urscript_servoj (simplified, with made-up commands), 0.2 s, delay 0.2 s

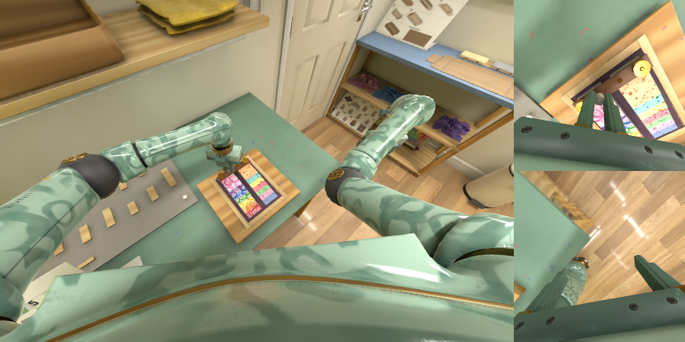R joints 44 -5 53 86 94 135 75, 438 -457 118, 0 0 -100, 0 -100 0, 110. L joints 62 17 -81 80 92 -101 76, 464 63 84, 0 0 -100, -30 -95 0, 15. Torso joints 415. Base. Camera 109 -7 636, 51 -6 -86, -11 -99 0
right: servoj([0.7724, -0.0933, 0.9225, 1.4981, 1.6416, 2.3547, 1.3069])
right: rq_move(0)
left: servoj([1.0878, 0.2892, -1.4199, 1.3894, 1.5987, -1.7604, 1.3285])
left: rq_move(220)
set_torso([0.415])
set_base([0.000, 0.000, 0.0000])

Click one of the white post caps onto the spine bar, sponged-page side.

left: servoj([1.0738, 0.2816, -1.4206, 1.3658, 1.5774, -1.7388, 1.3063])
left: rq_move(254)
set_base([0.000, 0.000, 0.0003])
